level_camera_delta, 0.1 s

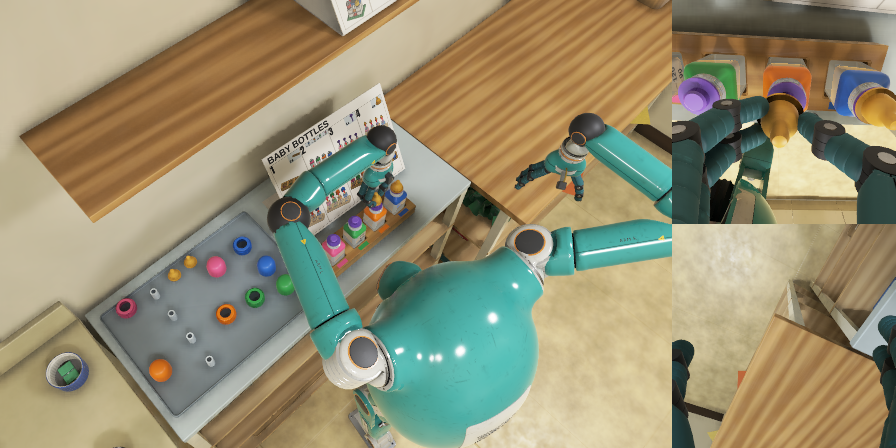R 555 1172 771, 0 100 1, -95 0 30, 126, tips 0 -75 146, 12 74 147, -12 74 147. L 129 1278 815, 2 100 -2, 73 -1 68, 20, tips 0 18 146, 12 -19 146, -12 -20 147. Base. Camera 1453, 1 87 49, 100 -2 0

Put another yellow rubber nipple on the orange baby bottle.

R500500500 L502505501500500500485t500494498i500504499m500505499
